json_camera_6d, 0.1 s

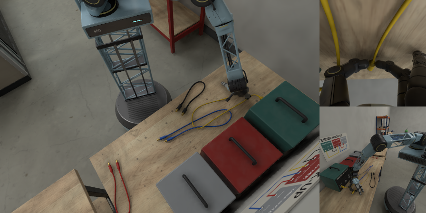R 514 -102 1212, 43 5 90, -65 -68 35, 14, tips 0 -21 159, 30 112 167, 0 16 160, -30 106 171. Base. Camera 1952, -11 -46 -88
{"arm": {"position": [0.514, -0.102, 1.212], "rotation": [-0.630, 0.733, 0.256, -0.648, -0.678, 0.347], "gripper": 0.014, "thumb": [0.000, -0.021, 0.159], "index": [0.030, 0.112, 0.167], "middle": [0.000, 0.016, 0.160], "ring": [-0.030, 0.106, 0.171]}, "base": [0.000, 0.000, 0.000]}

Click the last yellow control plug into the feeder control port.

{"arm": {"position": [0.509, -0.121, 1.173], "rotation": [-0.634, 0.718, 0.289, -0.622, -0.695, 0.361], "gripper": 0.000, "thumb": [0.000, -0.010, 0.153], "index": [0.030, 0.107, 0.170], "middle": [0.000, -0.002, 0.150], "ring": [-0.030, 0.104, 0.172]}, "base": [0.000, 0.000, 0.000]}
